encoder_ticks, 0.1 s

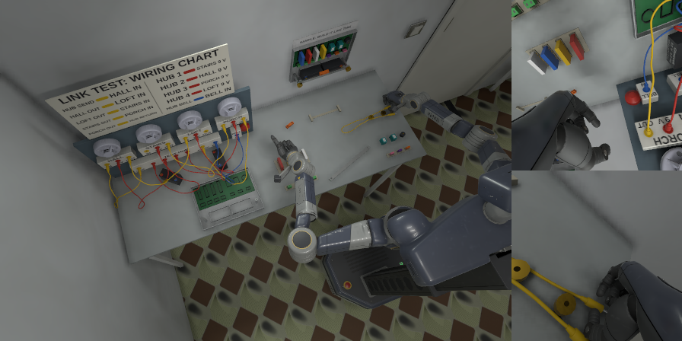R joints 27 58 -77 33 57 -33 7, 692 -264 -2, 0 0 -100, 100 6 0, 10, tips 18 29 107, 18 64 108, 6 43 74, -10 40 66, -22 39 60. L joints 74 83 -106 93 39 -29 -108, 615 412 241, 97 24 0, -6 25 97, 16, tips 15 -25 124, 15 -69 125, 6 -44 74, -10 -40 66, -22 -39 59. Torso joints 692. Base. Camera 57 663 1474, 34 -10 -93, -34 -94 -3
2357,2707,1167,2428,2696,1676,2133,10,18,29,107,18,64,108,6,43,74,-10,40,66,-22,39,60,2889,2997,842,3111,2492,1714,822,16,15,-25,124,15,-69,125,6,-44,74,-10,-40,66,-22,-39,59,692,0,0,2048

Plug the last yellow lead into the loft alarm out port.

2357,2707,1166,2428,2696,1676,2133,10,17,29,106,17,65,107,7,43,74,-10,40,66,-22,39,60,2889,2997,842,3111,2492,1714,822,16,15,-24,124,15,-69,125,6,-44,74,-10,-40,66,-21,-39,58,692,0,0,2048
